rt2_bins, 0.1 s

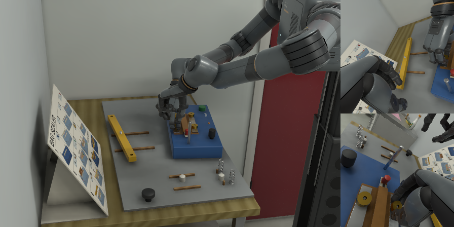R 492 -24 85, 0 0 -100, 30 95 0, 13, tips 11 31 123, 25 59 123, 6 62 125, -14 43 57. L 520 152 208, 0 0 -100, -82 57 0, 28, tips 17 -24 124, 26 -69 124, 6 -69 124, -13 -40 67. Base. Camera 591 1430 840, -4 -90 -44, -100 3 3

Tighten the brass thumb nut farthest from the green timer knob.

0 128 128 128 128 128 128 255 129 129 128 128 128 128 128 128 128 128 128 128 128 128 128 128 128 128 180 128 128 128 128 128 128 128 128 128 128 128 128 128 128 128
